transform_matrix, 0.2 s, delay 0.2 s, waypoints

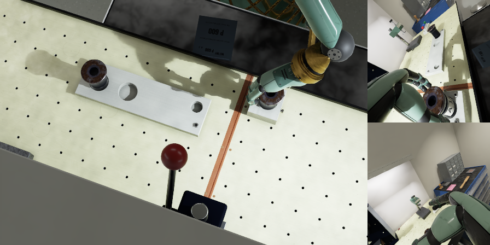R 336 112 440, 23 90 -36, 96 -28 -9, 81, tips 13 -10 103, 18 89 104, 3 90 105. L 286 497 86, 0 0 -100, -100 10 0, 62, tips 14 0 105, 18 -75 106, 4 -76 105. Camera 573 786 1182, -9 -27 -96, -91 42 -3
right matrix: 0.183 0.956 0.231 0.336 0.320 -0.280 0.905 0.112 0.929 -0.092 -0.357 0.440; gripper: 0.081; thumb: 0.013 -0.010 0.103; index: 0.018 0.089 0.104; middle: 0.003 0.090 0.105
left matrix: -0.099 -0.995 0.002 0.286 -0.995 0.099 0.001 0.497 -0.001 -0.002 -1.000 0.086; gripper: 0.062; thumb: 0.014 0.000 0.105; index: 0.018 -0.075 0.106; middle: 0.004 -0.076 0.105

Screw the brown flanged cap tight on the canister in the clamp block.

right matrix: 0.184 0.955 0.232 0.337 0.319 -0.281 0.905 0.112 0.930 -0.092 -0.357 0.440
left matrix: 0.653 -0.757 0.000 0.288 -0.757 -0.653 0.001 0.500 -0.001 -0.001 -1.000 0.086; gripper: 0.059; thumb: 0.013 -0.003 0.105; index: 0.018 -0.076 0.106; middle: 0.003 -0.075 0.105
